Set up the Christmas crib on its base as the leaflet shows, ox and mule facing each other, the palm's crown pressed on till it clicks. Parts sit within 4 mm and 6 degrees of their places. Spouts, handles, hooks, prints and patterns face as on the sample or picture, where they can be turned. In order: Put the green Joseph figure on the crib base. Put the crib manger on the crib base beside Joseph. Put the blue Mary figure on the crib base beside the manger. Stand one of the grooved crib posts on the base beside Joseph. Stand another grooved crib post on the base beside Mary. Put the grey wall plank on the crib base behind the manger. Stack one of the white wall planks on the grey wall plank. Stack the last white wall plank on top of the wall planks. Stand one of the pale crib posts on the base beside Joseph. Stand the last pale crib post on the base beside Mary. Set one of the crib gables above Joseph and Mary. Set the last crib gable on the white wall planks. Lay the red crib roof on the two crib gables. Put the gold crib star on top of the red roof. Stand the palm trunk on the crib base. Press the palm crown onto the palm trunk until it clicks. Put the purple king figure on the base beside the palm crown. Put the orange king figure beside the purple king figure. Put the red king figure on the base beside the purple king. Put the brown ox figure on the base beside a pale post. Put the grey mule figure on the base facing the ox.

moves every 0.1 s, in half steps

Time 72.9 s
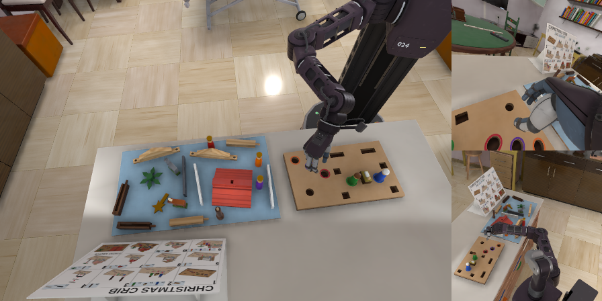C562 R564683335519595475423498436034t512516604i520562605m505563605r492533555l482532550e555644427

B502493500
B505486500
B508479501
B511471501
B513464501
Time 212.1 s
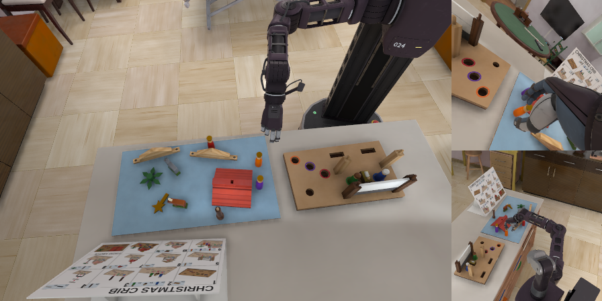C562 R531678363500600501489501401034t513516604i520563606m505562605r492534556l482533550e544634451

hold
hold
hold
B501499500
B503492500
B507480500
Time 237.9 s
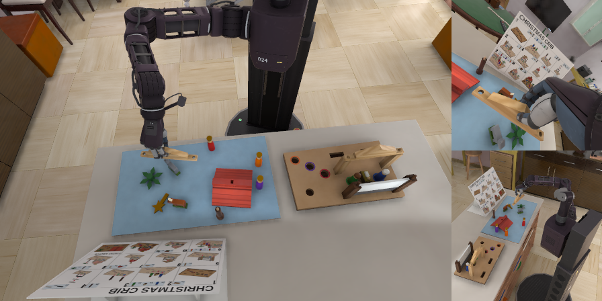C562 R446662339501600500483500401013t512525604i520550606m506551605r492534548l482534544e427618428

R537498470500518500500e523480461
hold
R506498498
hold
hold
Rt504521492r500501499l501499502
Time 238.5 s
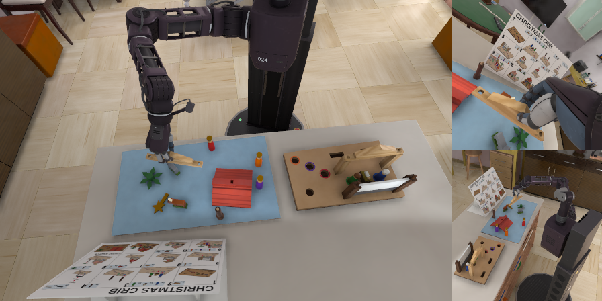C562 R449662336501600500477500403013t512525604i520550606m506551605r492534548l482534544e431616423

hold
hold
Rl501499501
hold
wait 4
R501486502
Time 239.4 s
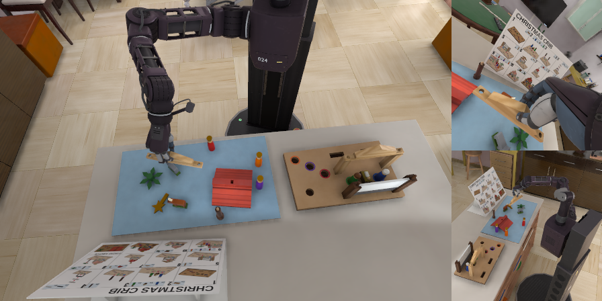C562 R449662336501600500477501403013t513525604i520550606m506551605r492535547l483532546e431616423

R501472502
R503470500496502501500
R506480501494504502500
R503490500
hold
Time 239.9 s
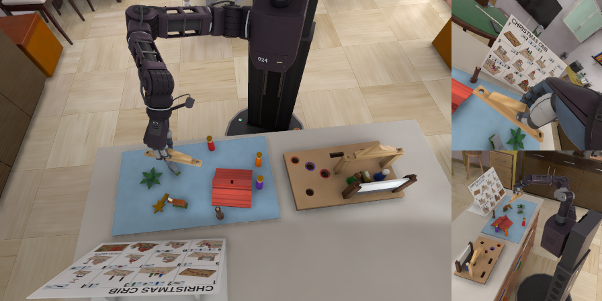C562 R449657336500600498475498403013t513525604i520550606m506551605r492535547l483532546e431614423

hold
R504498502
B500501500
B498507503
B495519509
B490532516
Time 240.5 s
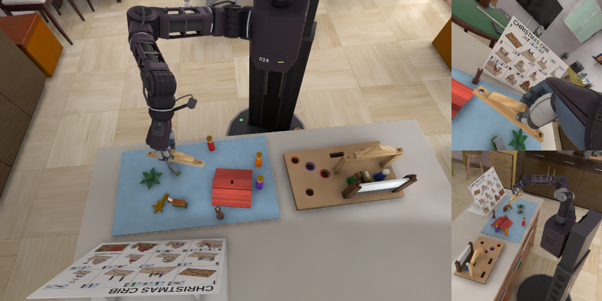C562 R453657335501600498476498403013t513525604i520550606m506551605r492535547l483532546e435614422

B487544521
B484553525
B482559528
B482559529
B482558529
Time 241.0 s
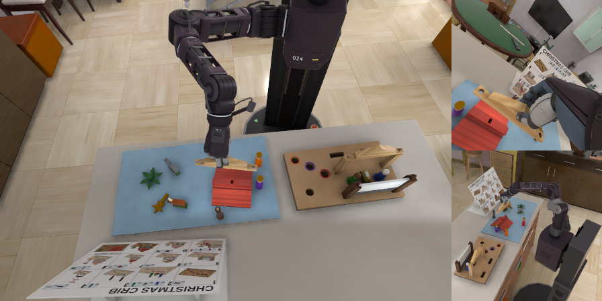C562 R496657329500600498486498401013t513525604i520550606m506551605r492535547l483532546e468614413

B484553526
B486546522
B490535517
B493523511
B497510505
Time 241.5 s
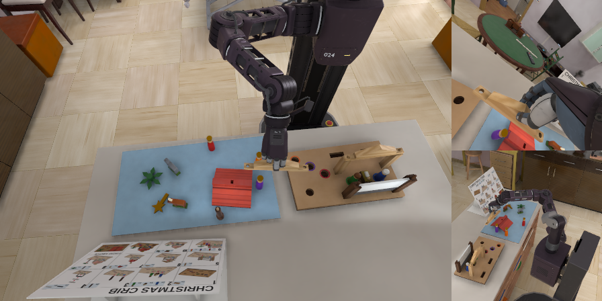C562 R528657326500600498493498400013t513525604i520550606m506551605r492535547l483532546e494614409

B499508504
B499518509
B497533515
B495546520
B494555524
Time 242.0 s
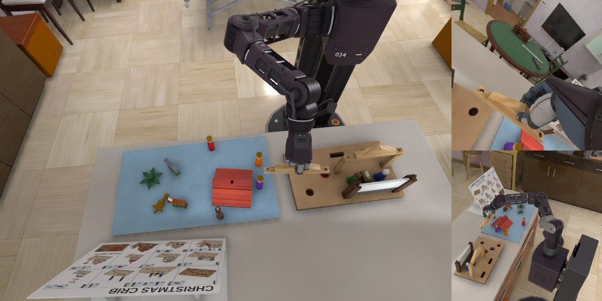C562 R542657324501600498496498400013t513525604i520550606m506551605r492535547l483532546e510614404

B493561528
B493562529
B493560528
B494555525
B495547522
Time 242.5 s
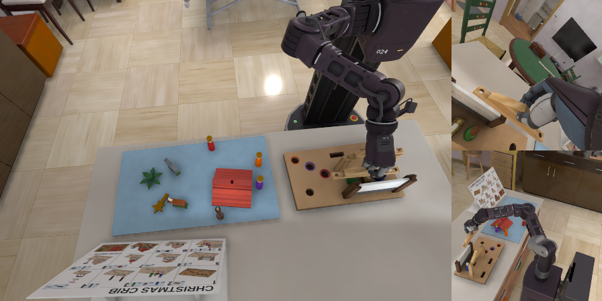C562 R594657321500600498507498400013t513525604i520550606m506551605r492535547l483532546e548614397

B496537517
B497524511
hold
hold
hold
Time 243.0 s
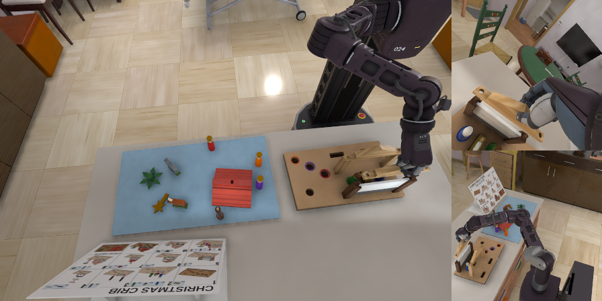C562 R610657321501600498511498401013t513525604i520550606m506551605r492535547l483532546e562614396

hold
hold
hold
R501498502
hold
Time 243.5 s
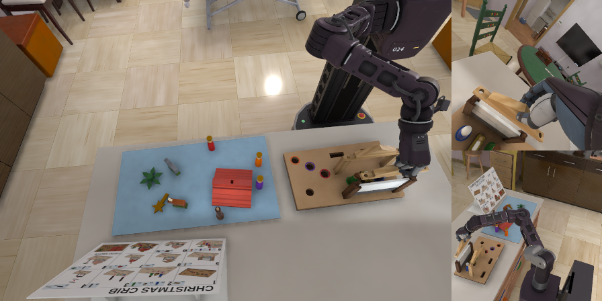C562 R610657321501600498511498401013t513525604i520550606m506551605r492535547l483532546e562614396

hold
hold
R506514501497500500500
R508528501496502498500
R508534501496502498500
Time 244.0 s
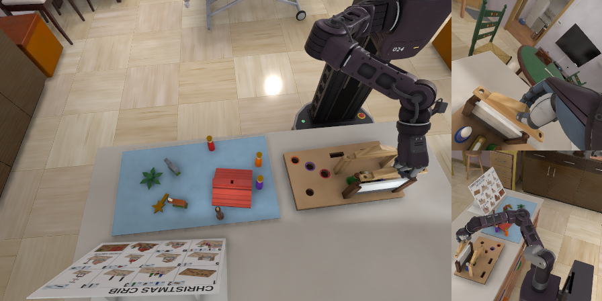C562 R610660321501600496510496401013t513525604i520550606m506551605r492535547l483532546e561615396

R506532501
R504518502
R503506503
hold
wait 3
R501502502
